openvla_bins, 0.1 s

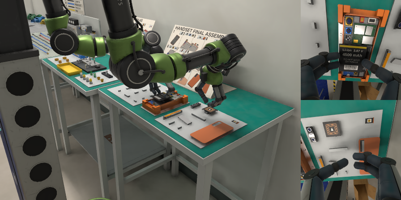R 218 16 1008, 2 90 43, 60 33 -73, 10, tips 0 -14 130, 12 12 131, -12 13 131. L 48 -17 1170, 2 91 42, 60 32 -73, 47, tips 0 32 130, 12 -32 131, -12 -32 131. Base. Camera 527, -2 -90 -43

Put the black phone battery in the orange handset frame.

128 128 128 128 128 128 19 128 128 128 128 128 128 128 128 128 128 128 128 128 128 128 64 128 128 128 128 128 128 128 128 128 128 128 128
